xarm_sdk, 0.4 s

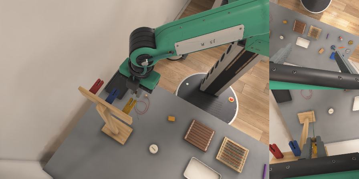R 559 -477 1281, 17 -3 -99, 17 99 0, 12. L 417 41 1463, 0 0 -100, 0 100 0, 110. Camera 770 -394 1836, -36 -15 -92, -38 93 -1
right.set_servo_cartesian([558.7, -477.0, 1280.7, 179.9, 9.6, 170.4])
right.set_gripper_position(95)
left.set_servo_cartesian([417.5, 40.5, 1462.6, 180.0, -0.2, 180.0])
left.set_gripper_position(850)

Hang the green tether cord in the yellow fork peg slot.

right.set_servo_cartesian([586.6, -481.8, 1271.0, 179.9, 10.2, 169.9])
right.set_gripper_position(0)
left.set_servo_cartesian([417.3, 40.4, 1462.7, 180.0, -0.1, 180.0])
